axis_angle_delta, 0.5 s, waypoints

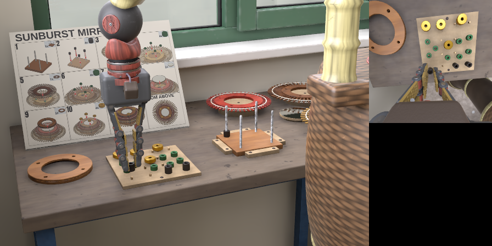R 329 444 56, 0 0 -100, 4 -100 0, 14. Camera -647 569 474, 92 -23 -33, -25 -97 -3

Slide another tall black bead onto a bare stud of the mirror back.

position: 1.7 -5.6 8.0; rotation: -0.35 0.12 -0.93 0.5; gripper: 0.9
